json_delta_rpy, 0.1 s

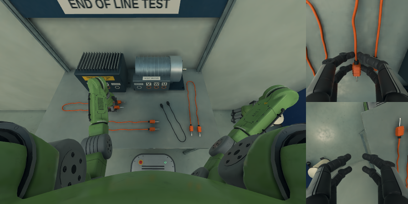R 340 -491 127, 0 0 -100, 30 95 0, 26, tips 18 -21 146, 18 21 146, -18 21 146, -18 -21 146. L 464 278 35, 0 -3 -100, 100 2 0, 2, tips 18 6 145, 18 -12 144, -18 -16 146, -18 15 146. Base. Head 0 61. Camera 100 0 767, 49 0 -87, 0 -100 0

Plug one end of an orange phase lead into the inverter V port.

{"right": {"position": {"x": -0.3, "y": -0.1, "z": 0.1}}, "left": {"position": {"x": 0.1, "y": 0.1, "z": 10.6}, "grip": 0.00, "thumb": {"thumb_x": -0.1, "thumb_y": 1.0, "thumb_z": 1.6}, "index": {"index_x": 0.0, "index_y": -2.2, "index_z": 2.6}, "middle": {"middle_x": 0.0, "middle_y": -1.2, "middle_z": 2.7}, "ring": {"ring_x": 0.0, "ring_y": 2.2, "ring_z": 2.7}}}
